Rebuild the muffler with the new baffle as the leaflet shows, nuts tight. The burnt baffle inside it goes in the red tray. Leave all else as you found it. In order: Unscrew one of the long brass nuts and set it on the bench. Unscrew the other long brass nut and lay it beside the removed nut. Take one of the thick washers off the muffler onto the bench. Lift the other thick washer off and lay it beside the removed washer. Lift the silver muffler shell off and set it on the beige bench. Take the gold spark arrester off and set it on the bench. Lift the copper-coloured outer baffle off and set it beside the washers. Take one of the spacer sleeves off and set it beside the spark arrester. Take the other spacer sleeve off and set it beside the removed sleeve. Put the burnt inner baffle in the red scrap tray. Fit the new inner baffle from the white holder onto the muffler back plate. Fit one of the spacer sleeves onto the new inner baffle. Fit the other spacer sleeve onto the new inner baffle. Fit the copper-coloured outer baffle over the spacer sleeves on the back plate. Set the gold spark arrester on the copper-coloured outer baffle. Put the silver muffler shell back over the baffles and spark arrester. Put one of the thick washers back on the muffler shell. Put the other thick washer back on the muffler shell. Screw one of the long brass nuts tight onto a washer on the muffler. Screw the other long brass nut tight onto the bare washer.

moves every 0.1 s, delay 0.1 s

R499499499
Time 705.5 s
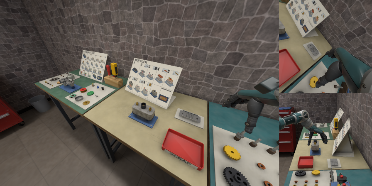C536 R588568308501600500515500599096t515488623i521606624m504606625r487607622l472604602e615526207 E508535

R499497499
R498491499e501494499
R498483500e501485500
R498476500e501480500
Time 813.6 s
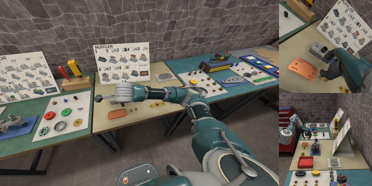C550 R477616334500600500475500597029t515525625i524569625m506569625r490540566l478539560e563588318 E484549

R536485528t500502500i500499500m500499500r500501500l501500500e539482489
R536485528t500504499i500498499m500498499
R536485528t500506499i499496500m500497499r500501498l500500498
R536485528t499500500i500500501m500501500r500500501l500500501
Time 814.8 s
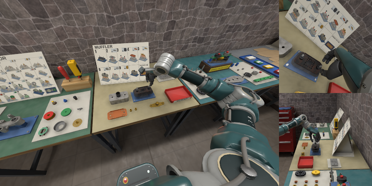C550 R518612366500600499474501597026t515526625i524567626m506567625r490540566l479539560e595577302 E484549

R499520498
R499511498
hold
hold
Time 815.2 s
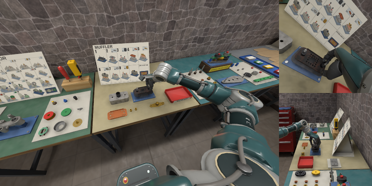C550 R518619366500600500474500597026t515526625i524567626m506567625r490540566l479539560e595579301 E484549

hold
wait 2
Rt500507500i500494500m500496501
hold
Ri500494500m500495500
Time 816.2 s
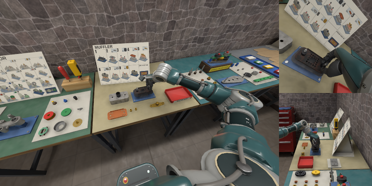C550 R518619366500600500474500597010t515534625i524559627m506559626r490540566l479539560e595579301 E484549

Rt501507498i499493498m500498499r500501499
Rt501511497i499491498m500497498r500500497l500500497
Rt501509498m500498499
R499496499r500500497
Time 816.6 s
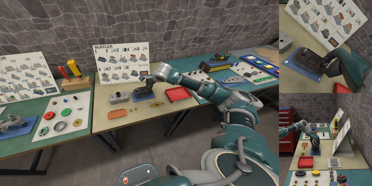C550 R518619366500600500474500597008t515535624i525559626m506557625r490540565l479539558e595579301 E484549

R499491499r500500497l501501498
R500483499r500500497l501501498
R500477499
R499471499r500501498l500500498
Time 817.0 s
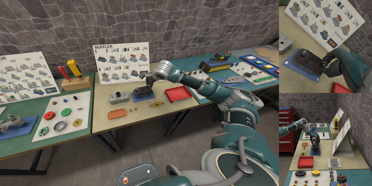C550 R518615366500600500474500597008t514535624i525558626m506558625r490540561l479540555e595578301 E484549

R499468498t503508498
R498473492m500497499r499501498l500501498
R496485482t503509498
R494502473r500501498
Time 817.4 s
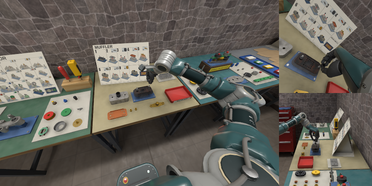C550 R518603364500600500474500597008t515535624i525558626m506557625r490541559l479541553e595575303 E484549

R493520467l500500499
R492532465i498492498r500501499e509505489
R492535465
R492534466t503510497r499501499
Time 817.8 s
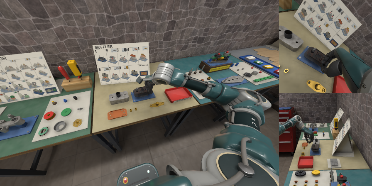C550 R514615349501600500475500597008t515535625i525558627m506557625r490542558l478541552e598577299 E484549

R492534467
R494532472
R495530480i497492497m500497498l500501499
R497525488r500501499
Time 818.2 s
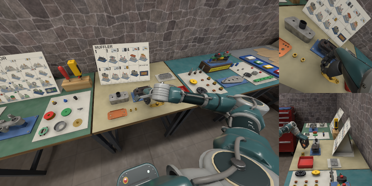C550 R512629338501600500474500597008t515535625i525558627m507557625r490543557l478541552e599583296 E484549

R498518494499500501500
R499511497
hold
hold
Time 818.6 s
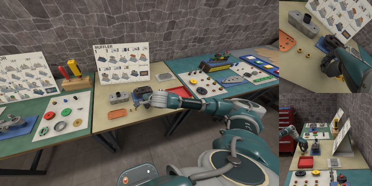C550 R512634337500600499474501597008t515535625i524558626m507557625r490543556l478542551e599585294 E484549

hold
R499499499501500500500t501505499i499496499m500499500
R499498499t499500500i500501500m500500501
Rt500499500m500501500
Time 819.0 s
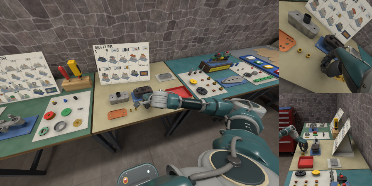C550 R512634337500600500474500597009t515534625i524559627m507558625r490543556l478542551e599585294 E484549

R500498500t500498500i500502500m500502500
R500493499t500498500i500502500m500503499
R499485499t500497500i500503500m500503500
R498475501t500493500i499508499m500508500r500498503l501498502
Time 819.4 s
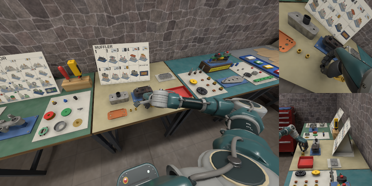C550 R512631337500600500474500597015t515531625i524561627m507560625r490543556l478542551e599584295 E484549

R496468504500500499500t500494499r500499503l500499503
R490464513t500496499i500505499r500498506l501498505
R484463523t500499500i500501500l500499503e482492522
R480464530r500500504
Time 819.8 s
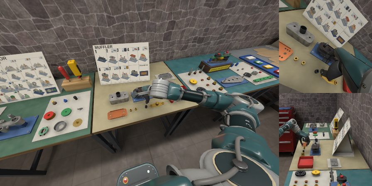C549 R509618341500600500474500597027t515526624i524568625m507567625r490541561l478540555e597581299 E484549

R479466532r500500502l500500502
R478467532r500500502
R479473530r500500502
R484498522r500500502l501500502
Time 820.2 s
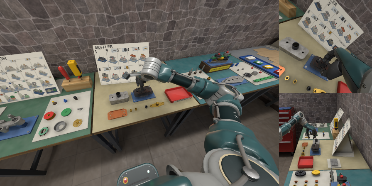C550 R499603357500600499474501597027t515526625i524568626m507567625r490541564l478540557e582578312 E484549

R490524513
R496536505r500499501
R499534501l500499501e504511494
R500526499
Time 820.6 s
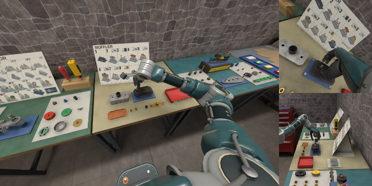C550 R497613361500600499474501597026t515526625i524568626m507567625r490541566l479540559e580582312 E484549

R499517498
R499508498
hold
hold
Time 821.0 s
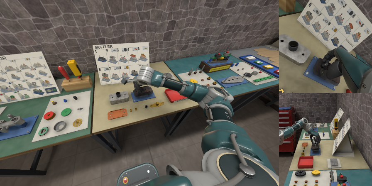C550 R497620361500600500475500597026t515526625i524568626m507567625r490540566l478539560e581584311 E484549

hold
Rt500500499
hold
Rt501500499
hold
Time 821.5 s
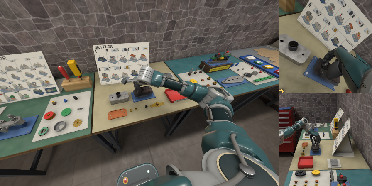C550 R497620361500600500475500597026t515527624i524568626m507567625r490540566l478539560e581584311 E484549

Rt500501501i500496500m500497500
Rt500503501i500494500m500495500
Ri500494500m500495500
Rt500505500i500493500m500495500
Rt500505500i500493500m500495500
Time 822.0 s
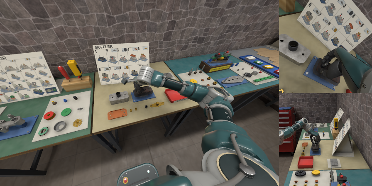C550 R497620361500600500475500597019t515529625i524562626m507563625r490540566l478539560e581584311 E484549

Rt500505500i500493500m500495500
Rt500505500i500498499m500495500
Rt500500499m500497500
Rt500506498i499494498m500498499r500500499
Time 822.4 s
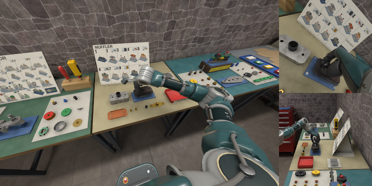C550 R497620361500600500475500597011t515532625i524558626m507558626r490540566l478539560e581584310 E484549

Rt501509497i499491498m499497498r500500497l501501498
R499498498t500507498i499492498m499498498
R499493498t501507498r500500497l501500497
R499486499i498494498m500498499r500500497l500500498
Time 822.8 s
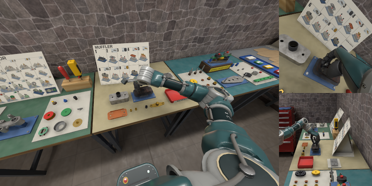C550 R497619361500600500475500597008t515534624i525557626m506557625r490540564l479539558e581584310 E484549

R500478499t502506499l500500498
R500473498r500500497l500500498
R500467498
R501468494t502507498r500501498l501501498
